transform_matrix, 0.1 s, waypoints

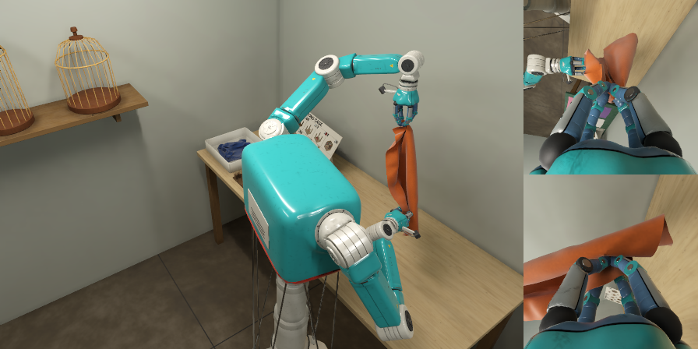R 439 -32 354, 87 43 -25, -47 54 -70, 1, tips 0 -9 124, 7 0 125, 0 6 124, -7 0 125. L 467 118 658, 1 -8 -100, 20 98 -8, 1, tips 0 4 124, 6 0 124, 0 -11 122, -11 0 121. Base. Camera -420 -893 1353, 26 76 -59, 94 -34 -2
right matrix: 0.168 -0.469 0.867 0.439 -0.724 0.538 0.431 -0.032 -0.669 -0.700 -0.250 0.354; gripper: 0.001; thumb: 0.000 -0.009 0.124; index: 0.007 0.000 0.125; middle: 0.000 0.006 0.124; ring: -0.007 0.000 0.125
left matrix: -0.980 0.199 0.006 0.467 0.198 0.977 -0.080 0.118 -0.022 -0.077 -0.997 0.658; gripper: 0.001; thumb: 0.000 0.004 0.124; index: 0.006 0.000 0.124; middle: 0.000 -0.011 0.122; ring: -0.011 0.000 0.121
base: 0.000 0.000 0.000

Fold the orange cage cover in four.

right matrix: 0.177 -0.584 0.792 0.441 -0.747 0.445 0.495 -0.047 -0.641 -0.679 -0.357 0.372; gripper: 0.000; thumb: 0.000 0.015 0.107; index: -0.027 0.000 0.095; middle: 0.000 -0.029 0.096; ring: 0.027 0.000 0.096
left matrix: -0.951 0.310 0.010 0.465 0.307 0.945 -0.112 0.145 -0.044 -0.103 -0.994 0.644; gripper: 0.000; thumb: 0.000 -0.020 0.106; index: -0.027 0.000 0.096; middle: 0.000 0.018 0.100; ring: 0.017 0.000 0.101
